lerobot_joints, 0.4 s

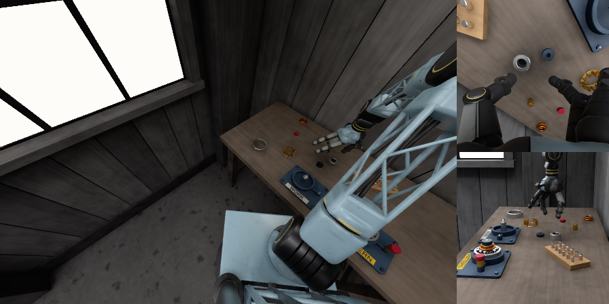R joints 39 33 6 106 -5 41 -122, 585 -365 987, -1 0 -100, -1 100 0, 64, tips 0 -45 176, 30 124 158, 0 43 178, -30 124 158. Torso joints 548. Base. Camera 12 209 1689, 58 5 -81, 9 -100 0
{"j1.pos": 39.2, "j2.pos": 33.0, "j3.pos": 5.6, "j4.pos": 106.3, "j5.pos": -4.7, "j6.pos": 41.3, "j7.pos": -121.6, "grip.pos": 42, "thumb_x.pos": 0.0, "thumb_y.pos": -45.1, "thumb_z.pos": 175.7, "index_x.pos": 30.3, "index_y.pos": 123.8, "index_z.pos": 157.6, "middle_x.pos": 0.0, "middle_y.pos": 42.6, "middle_z.pos": 177.8, "ring_x.pos": -30.3, "ring_y.pos": 123.9, "ring_z.pos": 157.6, "t1.pos": 547.8, "forward.pos": 0.0, "left.pos": 0.0, "turn_left.pos": 0.0}

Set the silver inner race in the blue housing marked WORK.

{"j1.pos": 41.1, "j2.pos": 39.0, "j3.pos": 5.1, "j4.pos": 104.7, "j5.pos": -5.8, "j6.pos": 36.6, "j7.pos": -123.0, "grip.pos": 43, "thumb_x.pos": 0.0, "thumb_y.pos": -46.1, "thumb_z.pos": 175.9, "index_x.pos": 30.3, "index_y.pos": 124.1, "index_z.pos": 157.2, "middle_x.pos": 0.0, "middle_y.pos": 43.1, "middle_z.pos": 177.8, "ring_x.pos": -30.3, "ring_y.pos": 124.2, "ring_z.pos": 157.2, "t1.pos": 547.9, "forward.pos": 0.0, "left.pos": 0.0, "turn_left.pos": 0.0}
